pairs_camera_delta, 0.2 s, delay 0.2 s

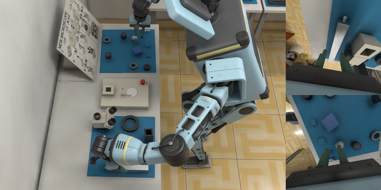R -20 -344 2017, -5 55 83, -100 -2 -5, 26. L -83 313 1609, 41 51 75, 2 -83 55, 42. Base. Camera 1585, 1 -55 -84

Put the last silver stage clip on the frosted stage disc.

R: position x=+18 y=-62 z=+63 rotation rx=+0.3 ry=-0.4 rz=+0.3 | L: position x=+0 y=+0 z=+0 | base forward=+0 left=+0 turn_left=+0.0
